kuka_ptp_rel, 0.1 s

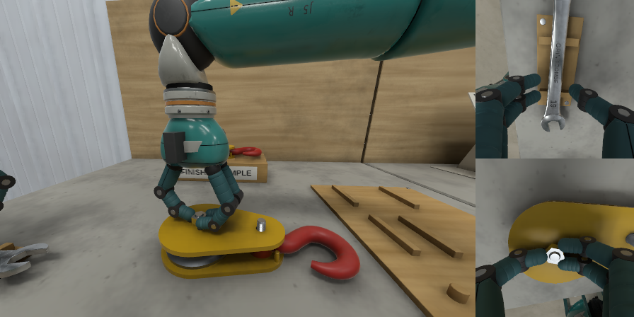R joints 97 22 -75 90 -91 88 10, 397 75 29, 0 0 -100, -22 -98 0, 10, tips 0 -16 129, 12 12 131, -12 10 130. L joints 64 99 -59 128 -84 78 46, 335 356 45, 0 0 -100, 100 1 0, 34, tips 0 26 145, 12 -25 147, -12 -25 146. Torso joints 478. Base. Head 4 14. Camera 201 6 174, 97 7 -24, 7 -100 0

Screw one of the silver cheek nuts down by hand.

R: PTP_REL {A1 0.07, A2 -0.28, A3 0.00, A4 -0.49, A5 0.21, A6 0.39, A7 12.89}
R: GRIP(0.0)
L: GRIP(34.5)
